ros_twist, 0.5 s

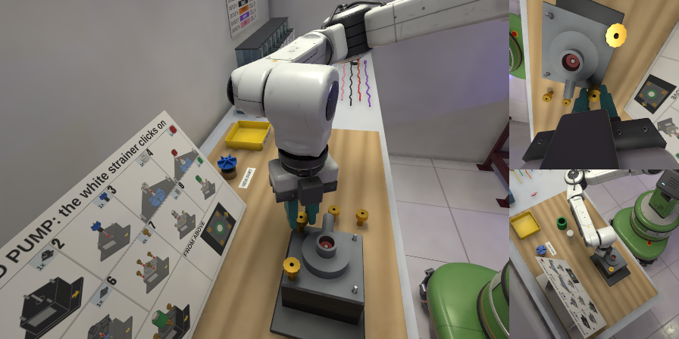R 707 147 138, 0 0 -100, 92 39 0, 23. Base. Camera 691 446 494, 23 -74 -63, -97 -21 -10

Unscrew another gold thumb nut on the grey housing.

twist: {linear: {x: 0.000, y: 0.000, z: 0.001}, angular: {x: 0.00, y: 0.00, z: 1.63}}
gripper: {position: 0.011}
cmd_vel: {linear: {x: 0.000, y: 0.000}, angular: {z: 0.000}}
